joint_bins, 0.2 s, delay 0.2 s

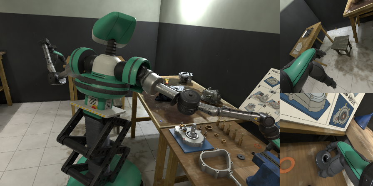R joints -27 71 60 36 55 -53 25, 158 -925 15, 0 0 -100, 3 -100 0, 79, tips 15 0 124, 23 94 126, 6 94 125, -10 40 66, -21 39 60. L joints 2 51 84 91 64 -115 -43, 241 677 168, 0 0 -100, -100 0 0, 96, tips 15 12 123, 21 -106 124, 4 -106 125, -13 -107 122, -28 -104 102. Torso joints 141. Base. Camera -710 -660 581, 81 44 -39, 50 -86 6

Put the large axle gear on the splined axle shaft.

128 128 128 128 128 128 128 181 128 130 128 128 128 128 128 127 128 128 128 128 128 128 128 128 128 128 128 128 128 128 255 128 128 128 128 128 128 128 128 128 128 128 128 128 128 128 128 128 128 128
